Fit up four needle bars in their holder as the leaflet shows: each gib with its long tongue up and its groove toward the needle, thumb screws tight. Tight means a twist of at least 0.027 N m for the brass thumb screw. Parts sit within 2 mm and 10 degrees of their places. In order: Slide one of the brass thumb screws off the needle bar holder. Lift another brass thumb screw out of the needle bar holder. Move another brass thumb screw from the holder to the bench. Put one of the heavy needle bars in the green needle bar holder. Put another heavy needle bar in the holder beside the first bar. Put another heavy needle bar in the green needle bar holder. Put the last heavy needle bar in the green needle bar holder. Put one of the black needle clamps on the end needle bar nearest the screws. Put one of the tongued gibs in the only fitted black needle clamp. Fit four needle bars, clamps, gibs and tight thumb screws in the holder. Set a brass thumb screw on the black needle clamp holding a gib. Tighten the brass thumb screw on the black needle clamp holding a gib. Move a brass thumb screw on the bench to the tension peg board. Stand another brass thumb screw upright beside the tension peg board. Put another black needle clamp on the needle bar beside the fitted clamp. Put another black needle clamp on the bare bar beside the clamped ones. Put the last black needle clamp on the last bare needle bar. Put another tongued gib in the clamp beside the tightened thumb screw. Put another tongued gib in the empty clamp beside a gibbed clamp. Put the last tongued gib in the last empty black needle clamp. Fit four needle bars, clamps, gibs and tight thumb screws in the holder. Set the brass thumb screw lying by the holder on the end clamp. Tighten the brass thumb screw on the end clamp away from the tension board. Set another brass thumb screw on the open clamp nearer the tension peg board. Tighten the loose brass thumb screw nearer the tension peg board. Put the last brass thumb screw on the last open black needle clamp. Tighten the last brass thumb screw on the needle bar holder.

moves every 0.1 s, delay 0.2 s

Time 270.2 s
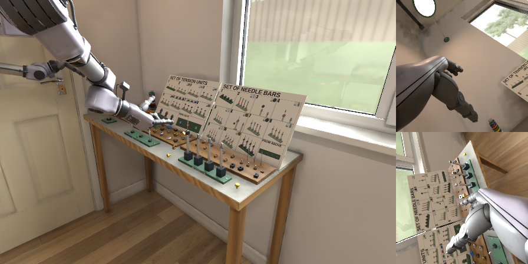C521 R470557456551498586556576468069t515488623i526602626m505544574r489540566l473538559e429482368 L352526572573537557462592489096t515512623i526395624m505394625r484394622l460398603e255508488

R501492515507492495500
R500492517507490494500
R498492518507489494500
R496493519506488494500
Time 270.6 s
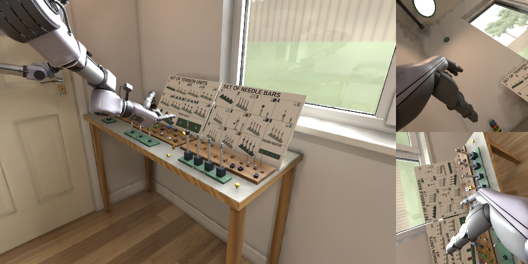C521 R471553462542486590564575482069t515488623i526602626m505544574r489540566l473538559e425486368 L353526572573537557462592489096t515512623i526395624m505394625r484394622l460398603e255508488

R494496519504486494500
R493499519502485494500
R490502518500485495500
R488507518497485495500
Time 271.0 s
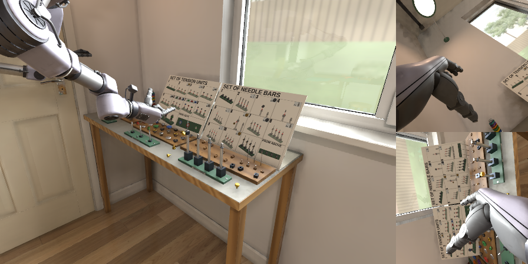C521 R468551470523476594572570500069t515488623i526602626m505544574r489540566l473538559e417492368 L353526572573537557462592489096t515512623i526395624m505394625r484394622l460398603e255508488

R488512516494486495500
R489518514490487496500e475525510
R490524512487488497500e475524514
R492529509484491497500
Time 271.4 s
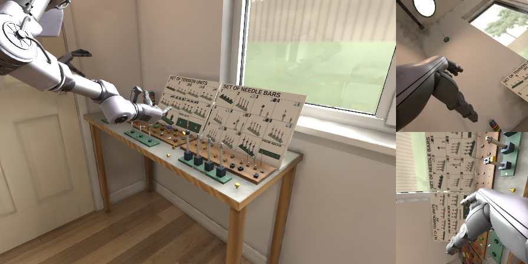C521 R463554478501481598575565512069t515488623i526602626m505544574r489540566l473538559e408501371 L353526572573537557462592489096t515512623i526395624m505394625r484394622l460398603e255509488

R494533506481494498500
R497535503479497499500
R501537499477500499500
R504537496476504499500
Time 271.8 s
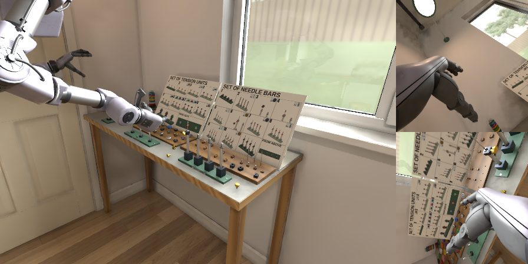C521 R459568482489505599576565505069t515488623i526602626m505544574r489540566l473538559e397512377 L353526572573537557462592489096t515512623i526395624m505394625r484394622l460398603e255509488

R506534493476507499500
R507531490476510499500
R509526487476512498500
R509521485477514497500
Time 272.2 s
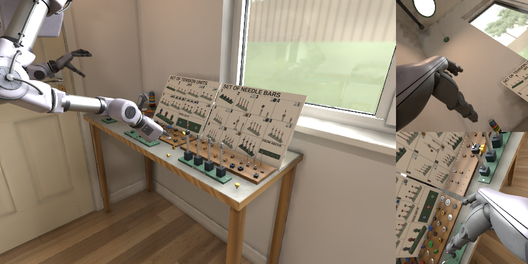C521 R461584479495539592575562478069t515488623i526602626m505544574r489540566l473538559e388521387 L352526572573537557462592489096t515512623i526395624m505394625r484394622l460398603e255509488

R509516484478516497500
R508510484481516496500
R507506485482516495500
R505502486484516495500
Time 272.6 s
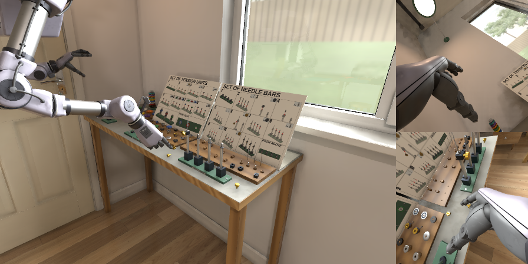C521 R466593472514566574568548445069t515488623i526602626m505544574r489540566l473538559e380529399 L352526572573537557462592489096t515512623i526395624m505394625r484394622l460398603e255509488

R503498488486515495500
R503495489488513495500
R501494490489512495500
R500494493491511495500
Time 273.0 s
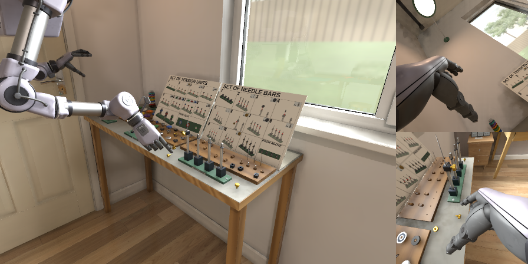C521 R468594465533579552556529422069t515488623i526602626m505544574r489540566l473538559e375533409 L353526572573537557462592489096t515512623i526395624m505394625r484394622l460398603e255509488

R500494495493509496500
R500495496495507496500
R500496497496505497500
R499498498
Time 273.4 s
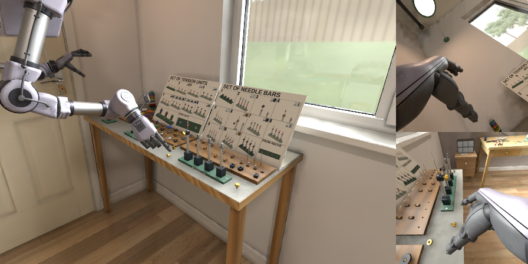C521 R469592461544582537545516412069t515488623i526602626m505544574r489540566l473538559e372535417 L352526572573537557462592489096t515512623i526395624m505394625r484394622l460398603e255509488

hold
hold
hold
R500501501i500501500
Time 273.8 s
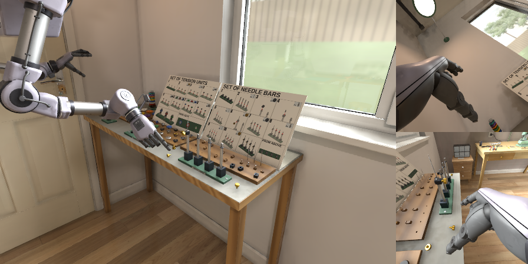C521 R469591460547582533543512410069t515488623i526602626m505544574r489540566l473538559e372536419 L353526572573537557462592489096t515512623i526395624m505394625r484394622l460398603e255509488

R501507501t500503501i500498500
R501513501t500507501i499494500
R502518502t500510501i499491500
R503520503499500500500t500511501i499491500
R504518503t500510500i499490500
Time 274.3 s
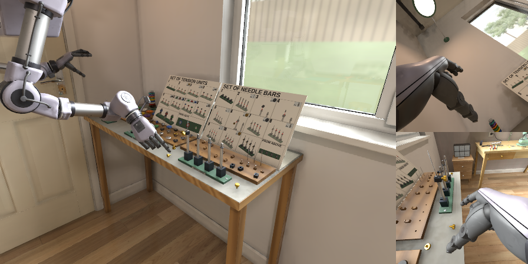C521 R469594460547582534543512410065t515491624i525598626m505544574r489540566l473538559e372536419 L353526572573537557462592489096t515512623i526395624m505394625r484394622l460398603e255509488

R503513502t500511500i499490500
R502507501t500510500i499489500
Rt500510500i499490500
Rt500510500i499489500
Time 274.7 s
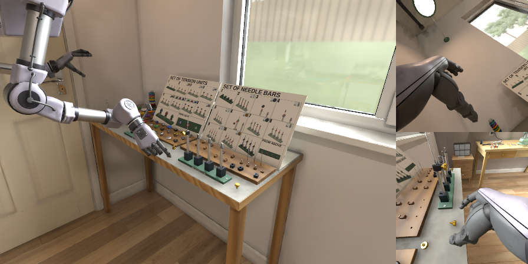C521 R470601461547582533543511410045t515505625i524586626m505544574r489540566l473538559e375538421 L353526572573537557462592489096t515512623i526395624m505394625r484394622l460398603e255509488

Rt500509500i499489500
Rt500508500
Rt500508500i500494500
Rt500509500i500495500
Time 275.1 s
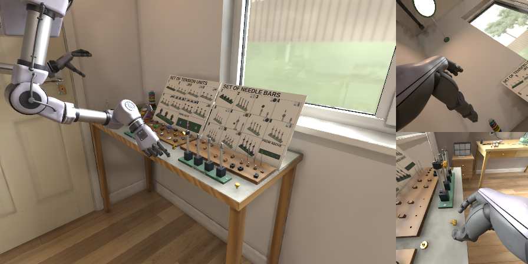C521 R471601462547582533543512410026t515517625i523572626m505544574r489540566l473538559e375538421 L353526572573537557462592489096t515512623i526395624m505394625r484394622l460398603e255509488

Rt500504499i499492498
Rt500500499i500498500
Rt500502500i500501500
Rt500506499i500497499m500500499
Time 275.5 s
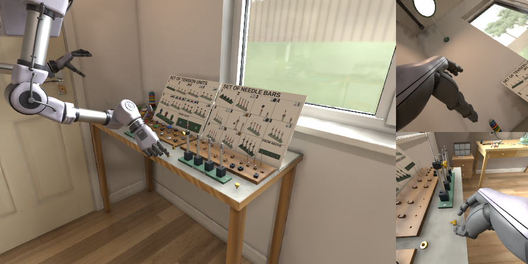C521 R470601462547582533543512410012t515526625i522564626m505544574r489540566l473538559e375538421 L353526572573537557462592489096t515512623i526395624m505394625r484394622l460398603e255509488

Rt501513497i499489496m500500497r500500497l500500498
Rt500501500i500501500m500500501r500500501l500500501
Rm500500501r500500501l500500501
Rl500500501
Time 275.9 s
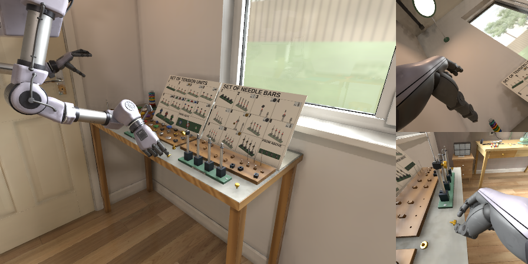C521 R470601462547582533543512410004t515532623i522559624m505544573r489540565l473538559e375538421 L353526572573537557462592489096t515512623i526395624m505394625r484394622l460398603e255509488

Ri500503501
hold
hold
hold
hold
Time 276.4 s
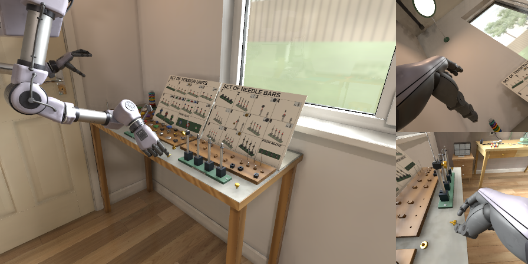C521 R470601462547582533543512410010t515529624i522565626m505544574r489540566l473538560e375538421 L353526572573537557462592489096t515512623i526395624m505394625r484394622l460398603e255509488

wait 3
R501502501500501500500
R502504502
R503506503500501500500
R504507503500502500500
R504507503
R503506503
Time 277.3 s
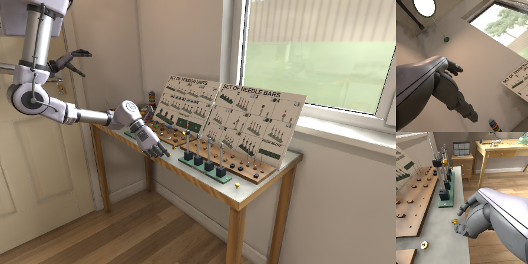C521 R471603462547582532542512410010t515529624i522565626m505544574r489540566l473538560e376538423 L353526572573537557462592489096t515512623i526395624m505394625r484394622l460398603e255509488

R502504501
R502503501
hold
hold
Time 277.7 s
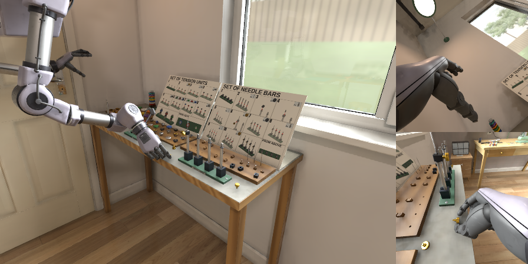C521 R473605463548582532540511409010t515529624i522564626m505544574r489540566l473538560e378539424 L353526572573537557462592489096t515512623i526395624m505394625r484394622l460398603e255509488

hold
R500502501
Rt500499500
Ri500502500
Rt500499501
hold
Rt499499501i500502501
Rt499501500i500501501
Rt499505500i499497501
Ri500495500
Rt500503499i500498499
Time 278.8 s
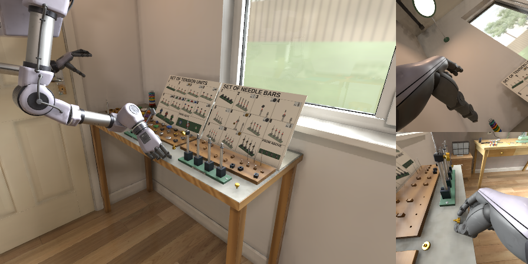C521 R473605463548582532540512409010t516529625i522564625m505544574r489540566l473538560e378539425 L353526572573537557462592489096t515512623i526395624m505394625r484394622l460398603e255509488

R499503501t500507498i500494498m500500498r500500498l500500499
Rm500500497r500500497l500500497
Rm500500497
R500502499m500500497r500500497l500500498
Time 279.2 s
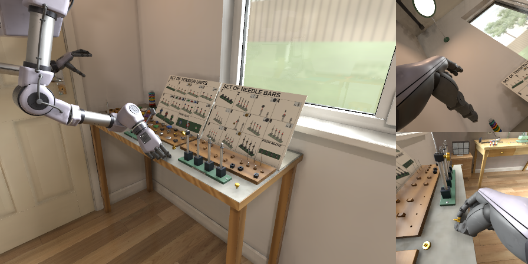C521 R473606464548582532540512409005t516532624i522560625m505544574r489540566l473538559e378539425 L353526572573537557462592489096t515512623i526395624m505394625r484394622l460398603e255509488

R500500499m500500497l500501498
R500497499r500501498
R500490499498499500500
R501483500496497500500
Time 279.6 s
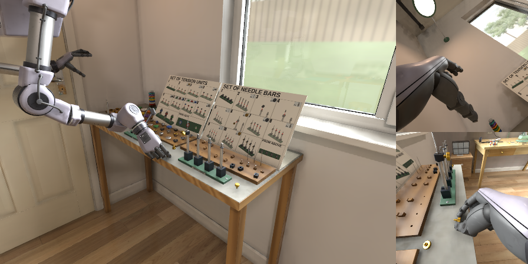C521 R473605464548582532540512409003t516533624i522559625m505544570r489540562l473538556e378539425 L353526572573537557462592489096t515512623i526395624m505394625r484394622l460398603e255509488

R502478502491493500500
R503476503485488501500
R504478504478484501500
R505481504473480501500
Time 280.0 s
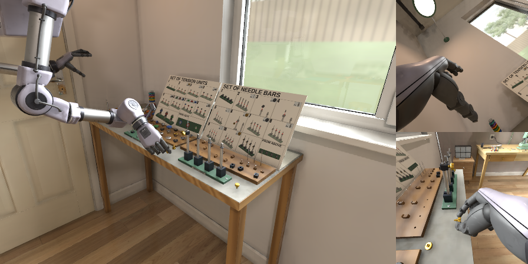C521 R473599463546584529545506411002t515534624i522559625m505544568r488541561l473539555e377539424 L353526572573537557462592489096t515512623i526395624m505394625r484394622l460398603e255509488

R505486505472479501500
R504490505471478502500t502504499i500496499
R504494505470477502500
R504496505471478501500
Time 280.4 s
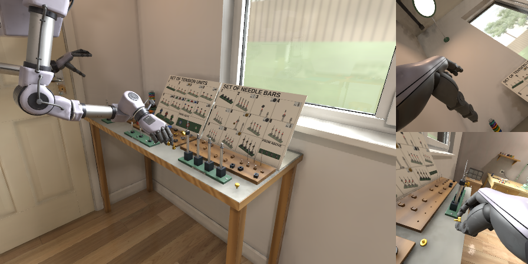C521 R475591464538592508567478429002t515534624i522559625m505544568r488541561l473539555e377540427 L353526572573537557462592489096t515512623i526395624m505394625r484394622l460398603e255509488

R504498505470477501500
R504501505471478502500
R504503505471478502500
R504505504471477501500
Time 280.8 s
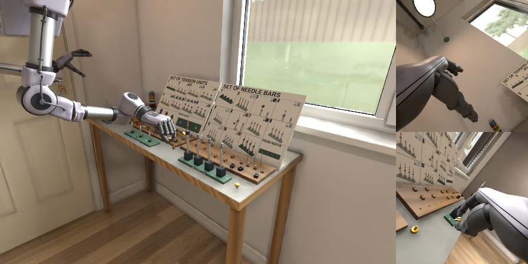C521 R476589465537591480585458469002t516534624i522559625m505544568r488541561l473539555e378540429 L353526572573537557462592489096t515512623i526395624m505394625r484394622l460398603e255509488

R502507503471477501500
R502510503471478502500
R502513503473479502500
R502516503475480502500
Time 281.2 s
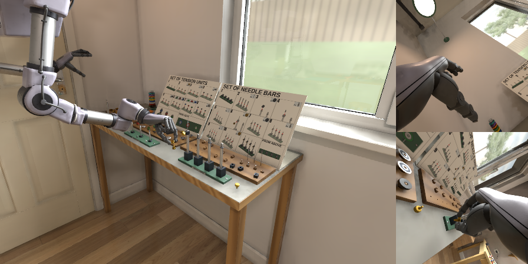C521 R478591466545577456589458517002t516534624i522559625m505544568r488541561l473539555e379540428 L353526572573537557462592489096t515512623i526395624m505394625r484394622l460398603e255509488

R501518501480484501500
R501518501486489501500
R501515500493494501500
R500510500497497500500
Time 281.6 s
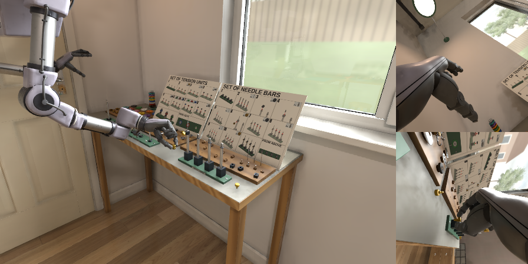C521 R479596467557561445580473553002t516534624i522559625m505544568r488541561l473539555e382540426 L353526572573537557462592489096t515512623i526395624m505394625r484394622l460398603e255509488

R500505500
hold
hold
hold
